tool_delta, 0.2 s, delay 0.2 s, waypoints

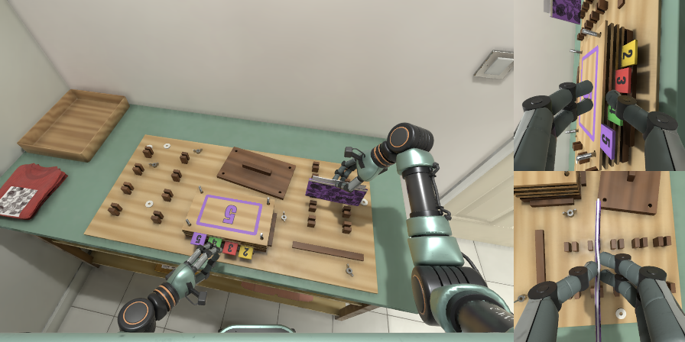R 249 638 417, -42 90 11, 20 -2 98, 0, tips 0 -9 145, 12 7 146, -12 7 146. L -117 708 222, 57 38 73, -8 91 -41, 14, tips 0 16 146, 12 -16 147, -12 -15 146. Base. Head 0 54. Camera 1641, 0 81 58, 100 0 0

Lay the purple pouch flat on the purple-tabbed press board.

R500500500500500500501t500507497i500495498m500494497 L502489495501501500499t500500500i500501500m500500500 B500501500 E505501
